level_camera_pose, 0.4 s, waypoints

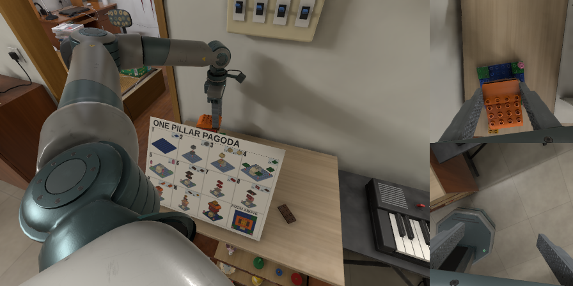R 478 365 -85, 0 100 0, 61 0 -79, 128. L 8 525 663, 0 100 0, -18 0 -98, 62. Base. Head 52 45. Camera 1469, 0 71 71, 100 0 0
R620591229500600500561500421128 L502631416500600500482500402062 B500500500 E500500

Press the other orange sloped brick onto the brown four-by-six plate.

L502632416500600500482500402052
